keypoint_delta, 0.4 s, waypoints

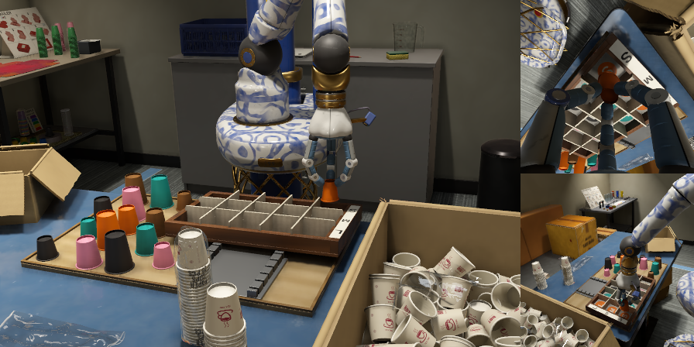R 125 433 1139, -2 100 -8, -14 -8 -99, 22, tips 0 -17 146, 16 10 146, -19 11 146. Base. Camera 546, -1 34 94, 100 4 0

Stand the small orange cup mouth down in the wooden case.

R500522499499499488503502518t500504499i497498499m503498499 B500500500
